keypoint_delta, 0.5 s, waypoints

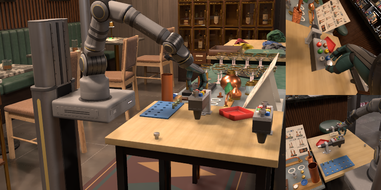R 203 341 1385, -1 100 0, 94 1 34, 26, tips 13 20 105, 20 59 105, 6 58 105. Base. Camera 488, -1 25 97, 100 3 0

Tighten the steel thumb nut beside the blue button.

R499505498541501482464500520t500505500i500495500m500493500 B501500500
